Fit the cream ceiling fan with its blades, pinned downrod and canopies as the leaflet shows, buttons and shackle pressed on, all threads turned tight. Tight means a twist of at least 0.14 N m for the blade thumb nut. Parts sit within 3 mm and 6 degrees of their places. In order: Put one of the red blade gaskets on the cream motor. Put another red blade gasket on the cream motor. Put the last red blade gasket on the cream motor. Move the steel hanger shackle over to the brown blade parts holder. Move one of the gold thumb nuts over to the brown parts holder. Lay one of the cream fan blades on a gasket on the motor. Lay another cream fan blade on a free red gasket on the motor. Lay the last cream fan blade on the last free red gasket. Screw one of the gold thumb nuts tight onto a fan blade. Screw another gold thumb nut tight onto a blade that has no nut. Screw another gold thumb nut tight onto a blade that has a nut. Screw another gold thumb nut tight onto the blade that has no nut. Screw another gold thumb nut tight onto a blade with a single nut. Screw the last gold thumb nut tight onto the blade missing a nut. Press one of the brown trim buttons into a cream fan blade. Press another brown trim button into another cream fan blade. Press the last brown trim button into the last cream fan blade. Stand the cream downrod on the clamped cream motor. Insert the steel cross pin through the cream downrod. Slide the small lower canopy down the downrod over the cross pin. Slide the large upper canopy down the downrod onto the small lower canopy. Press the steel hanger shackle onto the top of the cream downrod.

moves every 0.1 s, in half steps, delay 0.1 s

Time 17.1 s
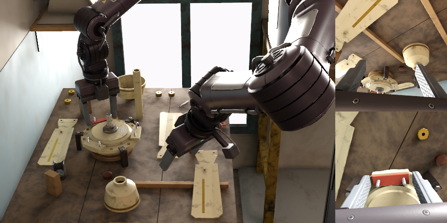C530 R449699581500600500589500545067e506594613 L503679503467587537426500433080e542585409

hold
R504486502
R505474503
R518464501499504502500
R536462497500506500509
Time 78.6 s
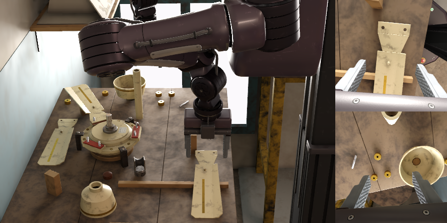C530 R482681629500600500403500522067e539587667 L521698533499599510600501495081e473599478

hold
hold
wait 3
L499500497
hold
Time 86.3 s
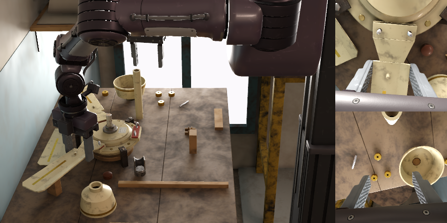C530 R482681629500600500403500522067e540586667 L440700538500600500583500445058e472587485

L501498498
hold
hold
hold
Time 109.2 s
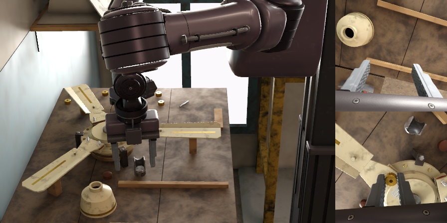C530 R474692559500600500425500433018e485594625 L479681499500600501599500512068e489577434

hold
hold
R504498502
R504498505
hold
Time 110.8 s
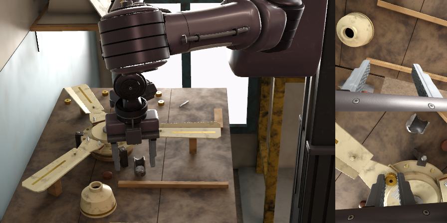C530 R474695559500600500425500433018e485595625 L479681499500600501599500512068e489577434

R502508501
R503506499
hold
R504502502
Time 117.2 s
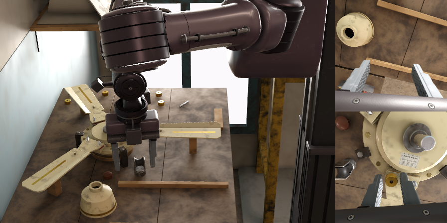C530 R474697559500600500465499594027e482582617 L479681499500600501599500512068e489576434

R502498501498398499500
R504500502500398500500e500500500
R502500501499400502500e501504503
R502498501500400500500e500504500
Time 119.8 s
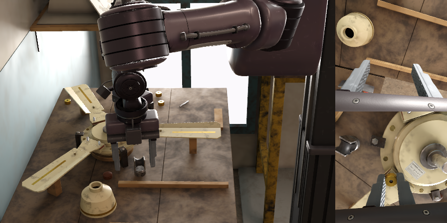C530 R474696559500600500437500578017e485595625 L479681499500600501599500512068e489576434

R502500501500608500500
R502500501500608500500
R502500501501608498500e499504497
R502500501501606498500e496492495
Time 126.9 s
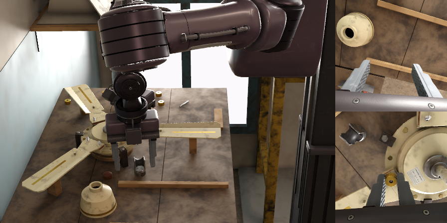C530 R474697559500600500419500559017e484591623 L479681499500600501599500512068e489576434

R502498501500600500500
R502498501500600500500
R502498501500600500500e504518505
R502498501500600500500
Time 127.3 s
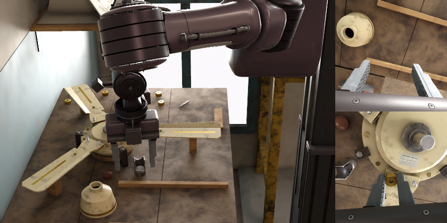C530 R474697559500600500474500597017e485597625 L479681499500600501599500512068e489576434

R502498501500600500500
R502498501500602500500e501506498
R502498501500602500500e497494496
R502498501500600500500
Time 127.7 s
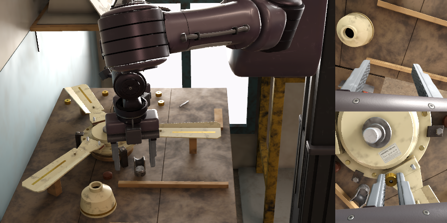C530 R474697559500600500558500582017e486600626 L479681499500600501599500512068e489576434

R502498501500600500500e499500497
R502498501500600500500
R502498501500600500500e500502500
R502498501501602498500e496492495
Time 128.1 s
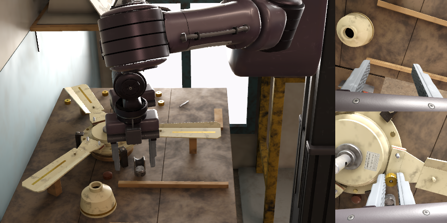C530 R474697559500600500596500528017e487600626 L479681499500600501599500512068e489576434

R502498501501602498500
R502498501500600500500e500500500
R502498501500600500500e498494499
R502498501500602500500
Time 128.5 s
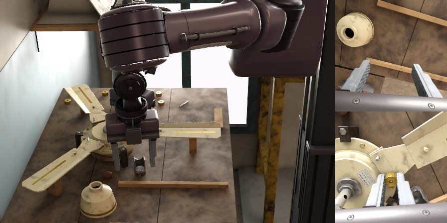C530 R474697559500600500588500452017e486600626 L479681499500600501599500512068e489576434

R502498501500602500500
R502498501500596500510
R502498501500580500500e504512502
R502498501500560500500
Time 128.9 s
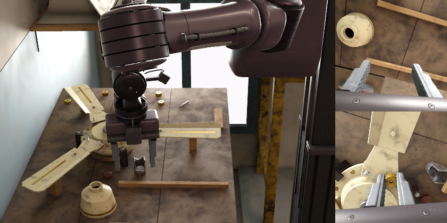C530 R474697559500600500523500403017e488604627 L479681499500600501599500512068e489576434

R502498501500534500500
hold
hold
hold
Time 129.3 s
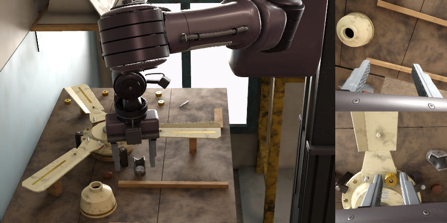C530 R474697559500600500502500400027e488605627 L479681499500600501599500512068e489576434

hold
R503498499500476500500
R502498501500450500500
R502498501500426500500
R504500502500406500500e491478491
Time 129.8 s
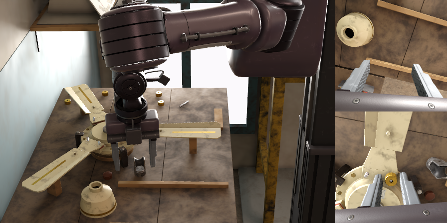C530 R474697559500600500520500402027e488604627 L479681499500600501599500512068e489576434

R503498499500400500500
R503498499500400500500
R502498501500400500500e492476493
R501500503500398500500
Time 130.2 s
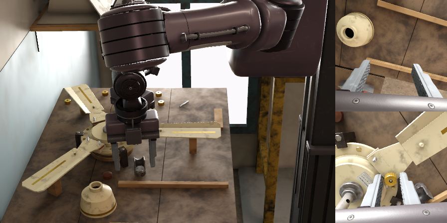C530 R474697559500600500581500441027e486599625 L479681499500600501599500512068e489576434

R502498501499398502500
R502498501500400500500e492476489
R502500501500398500500
R502498501500398500500
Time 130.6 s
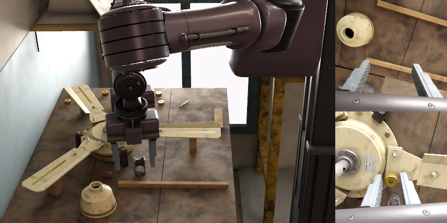C530 R474697559500600501597500525027e484594624 L479681499500600501599500512068e489576434

R504498502500400500500e493470487
R503498499498400499500
R502498501500398500500
R502500501500398500500
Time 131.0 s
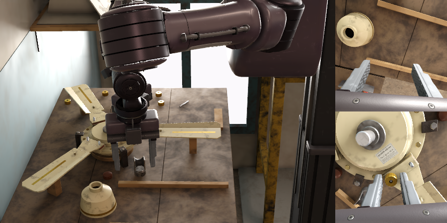C530 R474697559500600500551500586027e483588621 L479681499500600501599500512068e489576434

R502500501500400500500e494472481
R502498501498400499500
R502498501497400501500e500492500
R502498501499398502500e500502500
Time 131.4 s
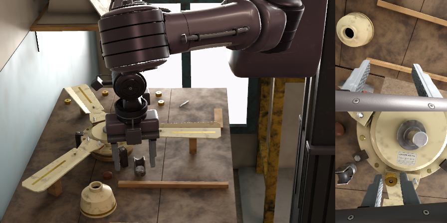C530 R474697559500600500476500597027e482582617 L479681499500600501599500512068e489576434

R504500502500398500500e499504497
R502500501500400500500e499502497
R502498501500400500500e500504500
R502498501500398500500
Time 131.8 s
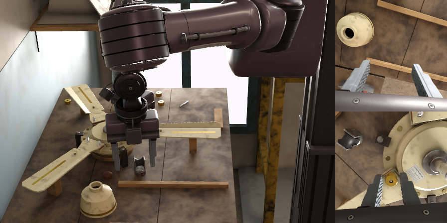C530 R474697559500600500420500560027e482582617 L479681499500600501599500512068e489576434

R502498501500398500500e499502497
R502498501500400500500e500502504
R504500502498400499500e501504503
R502500501498402499483
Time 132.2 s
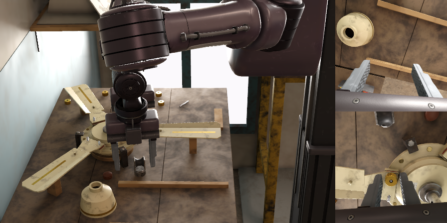C530 R474696559500600500403500477027e482582617 L479681499500600501599500512068e489576434

R502500501500418500500
R503498499500438500500
R502498501500468500500
R502498501499490502500
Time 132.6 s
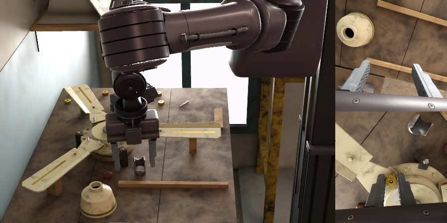C530 R474697559500600500430500429018e482579615 L479681499500600501599500512068e489576434

hold
hold
hold
hold
R502498501500524500500
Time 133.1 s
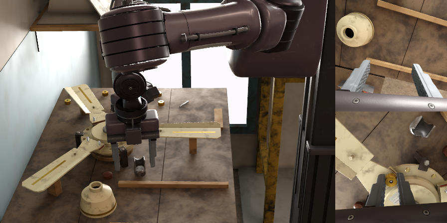C530 R474697559500600500431500428018e482579615 L479681499500600501599500512068e489576434

R502498501500552500500
R502498501500576500500
R502498501500592500500
R502498501500598500500
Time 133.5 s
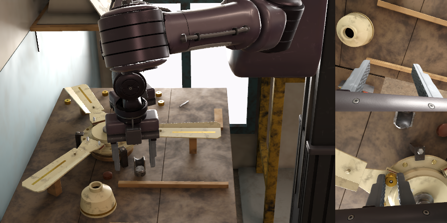C530 R474697559500600500406500465018e482582618 L479681499500600501599500512068e489576434

R502498501500600500500
R502498501500602500500
R502498501500602500500
R502498501500602500500
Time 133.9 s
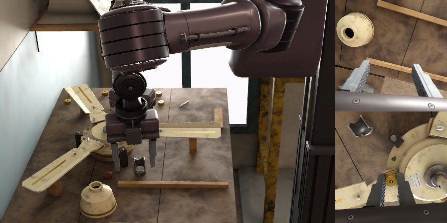C530 R474697559500600500409500541018e483589621 L479681499500600501599500512068e489576434

R502498501500600500500e504518509
R502498501500600500500
R502498501500600500500
R502498501500600500500
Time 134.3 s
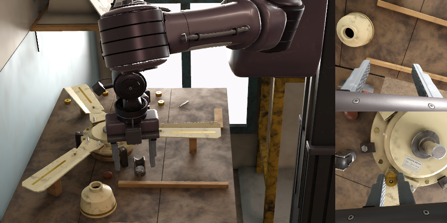C530 R474697559500600500463500593018e485594624 L479681499500600501599500512068e489576434

R502498501500602500500
R502498501500602500500
R502498501500600500500e504514505
R502498501500600500500e498494499
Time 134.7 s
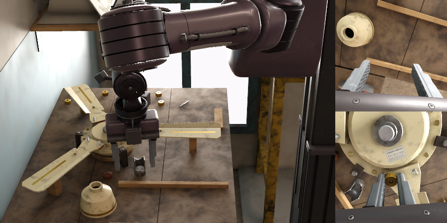C530 R474697559500600500539500592018e486600626 L479681499500600501599500512068e489576434

R502498501500602500500
R502498501500602500500e501506498
R502498501500600500500e497494496
R502498501500600500500
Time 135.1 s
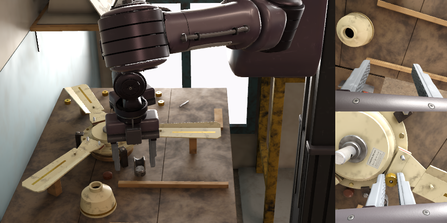C530 R474697559500600500593500538018e487601626 L479681499500600501599500512068e489576434

R502498501500600500500e499500497
R502498501500602500500e497496496
R502498501500602500500
R502496501500600500500e499500497
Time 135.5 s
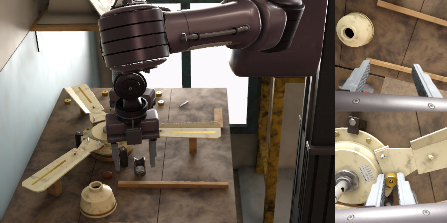C530 R474697559500600500592500462018e487600626 L479681499500600501599500512068e489576434

R502496501500602500500e497494494
R502496501500602500500
R502496501500598500510
R502496501500582500500e504512502
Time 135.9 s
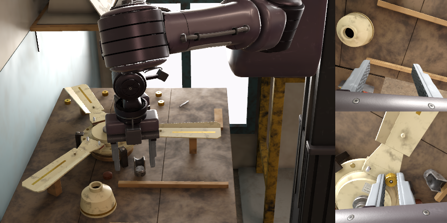C530 R474697559500600500539500408018e487602626 L479681499500600501599500512068e489576434

R502496501500560500500
R502496501500532500500
R502496501500510500500
hold
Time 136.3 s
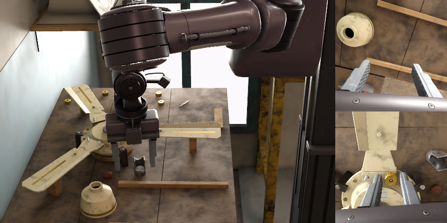C530 R474696559500600500503500400028e488604627 L479681499500600501599500512068e489576434

hold
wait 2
R502500501500476500500
R502500501500450500500
R502498501500426500500
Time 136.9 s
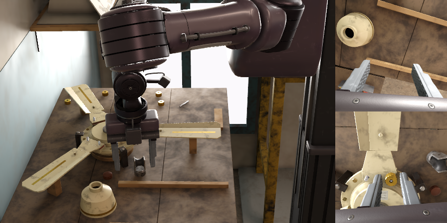C530 R474697559500600500510500401028e488604627 L479681499500600501599500512068e489576434

R503498499500408500500e492480493
R503498499498400499500
R502498501498398499500e493474496
R502500501499398502500
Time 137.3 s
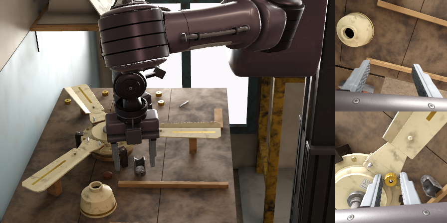C530 R474697559501600500569500428028e486600626 L479681499500600501599500512068e489576434

R502498501499400502500
R502498501500400500500e492476489
R502498501500400500500
R502498501500398500500
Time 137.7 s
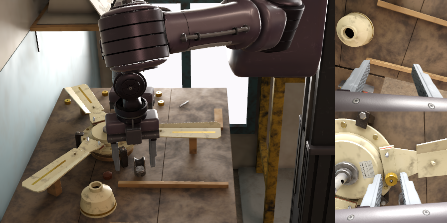C530 R474697559500600500599500487028e485595624 L479681499500600501599500512068e489576434

R502500501500398500500e492476485
R502500501500400500500
R502498501499400502500e492474485
R504498502499398502500
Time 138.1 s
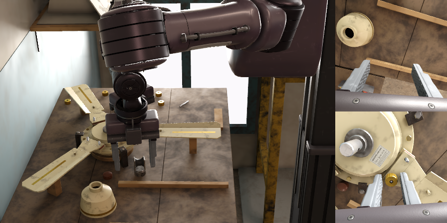C530 R474697559500600500573499568028e483589621 L479681499500600501599500512068e489576434

R504498502500398500500
R502498501500400500500e495472484
R502498501498400499500e497482485
R502500501500400500500e499494497
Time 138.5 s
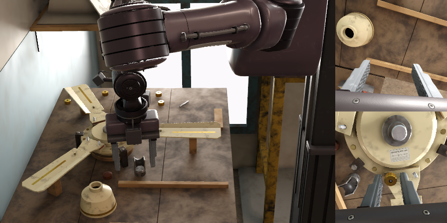C530 R474697559500600500504500600028e482583618 L479681499500600501599500512068e489576434

R502500501500398500500e499502497
R502498501500398500500e499502497
R502498501500400500500e500502504
R502500501498400499500
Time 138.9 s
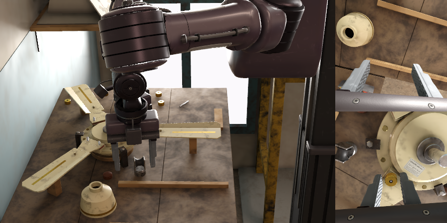C530 R474697559500600501440500580028e482582617 L479681499500600501599500512068e489576434

R502500501500398500500e499500497
R502498501499398502500e501502503
R502498501500400500500e500502500
R502498501500400500500e500500500
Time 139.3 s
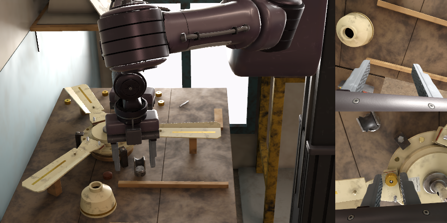C530 R474697559500600500401500515028e482582617 L479681499500600501599500512068e489576434

R504500502500402500482e499498497
R502498501500418500500
R502498501500440500500
R502498501500466500500
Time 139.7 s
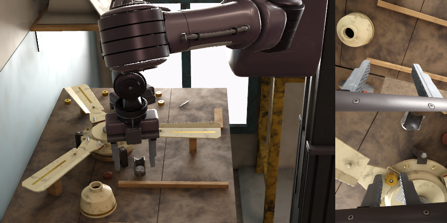C530 R474697559500600500421500439028e482581616 L479681499500600501599500512068e489576434

hold
hold
hold
hold
hold
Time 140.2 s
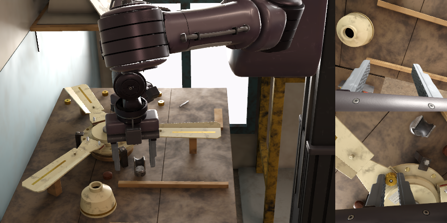C530 R474697559500600500431500427018e482579616 L479681499500600501599500512068e489576434

R502500501500524500500
R502500501500552500500
R502500501500574500500
R502500501500592500500
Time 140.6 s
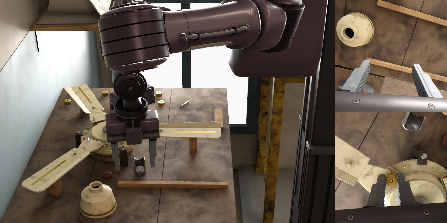C530 R474697559500600500414500448018e482581617 L479681499500600501599500512068e489576434

R502500501500600500500
R502500501500602500500
R502500501499602502500
R502500501499600502500
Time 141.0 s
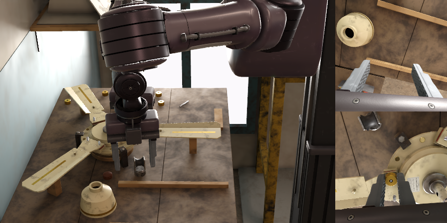C530 R474697559500600500401500512018e483588621 L479681499500600501599500512068e489576434

R502500501500600500500
R502500501500602500500
R502500501500602500500e505522507
R502500501500602500500
